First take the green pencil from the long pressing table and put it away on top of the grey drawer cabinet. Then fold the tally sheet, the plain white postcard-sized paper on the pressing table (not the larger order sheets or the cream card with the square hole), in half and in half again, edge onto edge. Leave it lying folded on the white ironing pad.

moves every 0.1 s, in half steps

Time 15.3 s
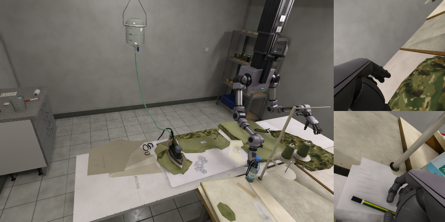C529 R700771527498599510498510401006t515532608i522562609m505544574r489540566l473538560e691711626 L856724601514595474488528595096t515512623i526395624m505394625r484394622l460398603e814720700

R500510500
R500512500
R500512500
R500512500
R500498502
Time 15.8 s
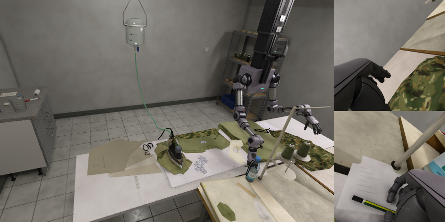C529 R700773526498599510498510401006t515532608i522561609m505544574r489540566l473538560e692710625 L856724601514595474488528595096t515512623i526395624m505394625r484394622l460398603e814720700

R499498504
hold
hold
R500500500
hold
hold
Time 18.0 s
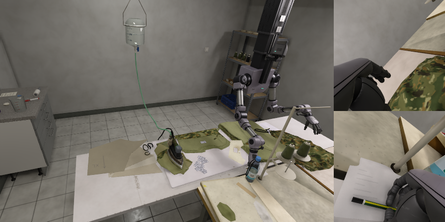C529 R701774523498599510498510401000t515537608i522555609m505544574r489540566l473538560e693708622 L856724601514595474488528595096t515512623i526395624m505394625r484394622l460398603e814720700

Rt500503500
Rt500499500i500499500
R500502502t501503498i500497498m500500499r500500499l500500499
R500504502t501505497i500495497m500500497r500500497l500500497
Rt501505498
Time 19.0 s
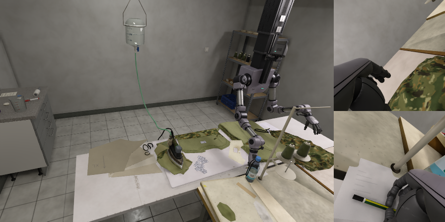C529 R701774523498599510498510401000t515538608i521553609m505544568r489540560l473538555e693708622 L856724601514595474488528595096t515512623i526395624m505394625r484394622l460398603e814720700

R500506502
Rm500500497r500501498l500501498
R500504502
hold
hold
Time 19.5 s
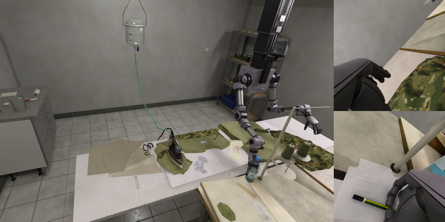C529 R701774523498599510498510401000t515537608i521553609m505544565r488542558l473538553e693708622 L856724601514595474488528595096t515512623i526395624m505394625r484394622l460398603e814720700

R500494502m500501500r500501500l500501499
R501484504
R498470502
R498458500
R498440500
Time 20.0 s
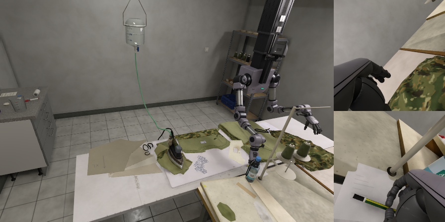C529 R701767524498599510498510401000t515538608i521553610m505545565r488542558l472539552e692709623 L856724601514595474488528595096t515512623i526395624m505394625r484394622l460398603e814720700

R499426506
R503420514
R509420523500498500500
R516426533496492499500
R522426544491484496500
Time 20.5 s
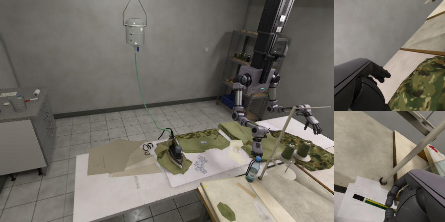C529 R703746529498600507501507400000t515538608i521553610m505545565r488542558l472539552e689712627 L856724601514595474488528595096t515512623i526395624m505394625r484394622l460398603e814720700

R529428555489478496500
R532424562489476496500
R535422566489476496500
R536418568488476494500
R536418568488476494500
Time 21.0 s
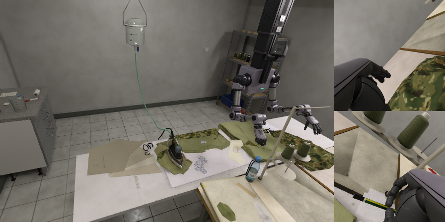C529 R711726545501600496522495402000t515538608i521553610m505545565r488542558l472539552e688717639 L856724601514595474488528595096t515512623i526395624m505394625r484394622l460398603e814720700

R538420567489476496500
R538420567489478496500
R535424564489478496500
R521454540493486497500
R509482514
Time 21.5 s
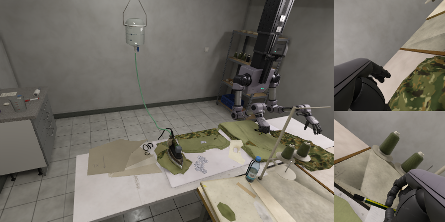C529 R718709559505599487537486408000t515538608i521553610m505545565r488542558l472539552e695719645 L856724601514595474488528595096t515512623i526395624m505394625r484394622l460398603e814720700

hold
hold
hold
hold
B498499500
R500500500 B494496498
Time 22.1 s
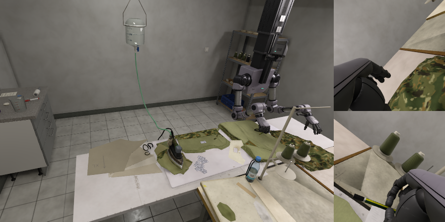C529 R719709559505599487537486408000t515538608i521553610m505545565r488542558l472539552e695719645 L856724601514595474488528595096t515512623i526395624m505394625r484394622l460398603e813720700

B487492496
B479488493
B471483491
B464479489
B458476487
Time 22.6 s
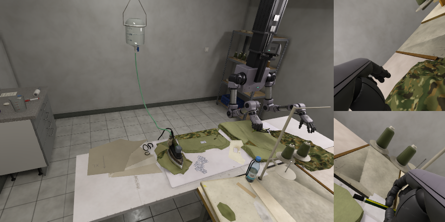C529 R704709568505599487534486407000t515538608i521553610m505545565r488542558l472539552e683719654 L843724606513595473490528595096t515512623i526395624m505394625r484394622l460398603e803720707

B452473485
B448471484
B445469483
B440466481
B437464480
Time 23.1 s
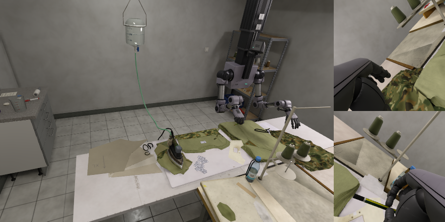C529 R672709590504599487529486405000t515538608i521553610m505545565r488542558l472539552e656719678 L813723620512595472496528596096t515512623i526395624m505394625r484394622l460398603e779720723

B436464481
B436464481
B436464480
B437465480
B439466481
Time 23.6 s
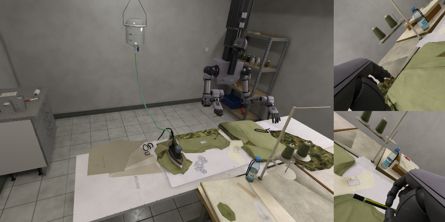C529 R635709620503599487522486403000t515538608i521553610m505545565r488542558l472539552e625719708 L777724639510595472503528596096t515512623i526395624m505394625r484394622l460398603e751720744

B441466482
B445468483
B449471484
B454474486
B460478488
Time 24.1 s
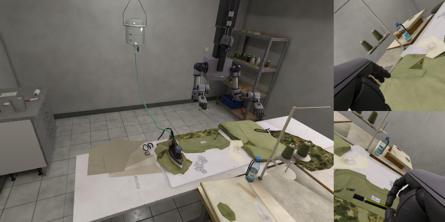C529 R605709647502599487516486402000t515538608i521553610m505545565r488542558l472539552e601719735 L748724658508595471508528596096t515512623i526395624m505394625r484394622l460398603e728720764

B467481490
B473484491
B480488493
B488493496
B495497498
